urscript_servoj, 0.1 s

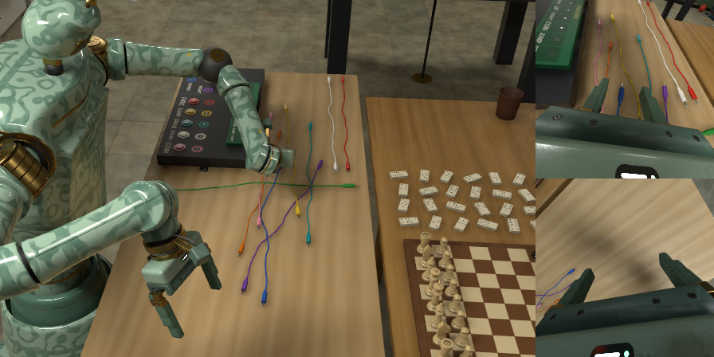R joints 137 82 -108 115 -131 110 -161, 485 -444 1002, 32 -13 -94, -39 -92 -1, 110. L joints 99 19 -118 80 109 -141 19, 584 290 816, 17 85 -50, 98 -20 0, 53. Torso joints 223. Base. Camera 663 -1176 1840, -6 79 -60, 100 8 1
servoj([2.3939, 1.4298, -1.8884, 2.0003, -2.2858, 1.9130, -2.8113]) # right
rq_move(0) # right
servoj([1.7204, 0.3383, -2.0532, 1.4017, 1.9071, -2.4653, 0.3329]) # left
rq_move(132) # left
set_torso([0.223])
set_base([0.000, 0.000, 0.0000])

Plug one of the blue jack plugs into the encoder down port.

servoj([1.7186, 0.3332, -2.0549, 1.4054, 1.9098, -2.4621, 0.3441]) # left
rq_move(205) # left
